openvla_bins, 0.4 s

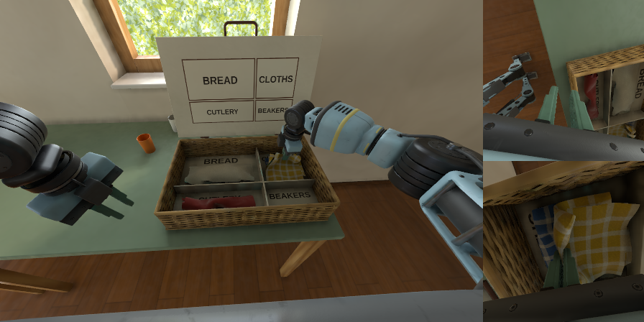R 178 -19 665, -1 60 80, 6 80 -60, 3. L -263 103 353, 14 61 78, 35 -76 54, 20. Base. Head -3 46. Camera 531, 0 -70 -72

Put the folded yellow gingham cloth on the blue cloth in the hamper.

126 126 136 132 128 128 0 128 128 128 128 128 128 46 128 128 128 128 128
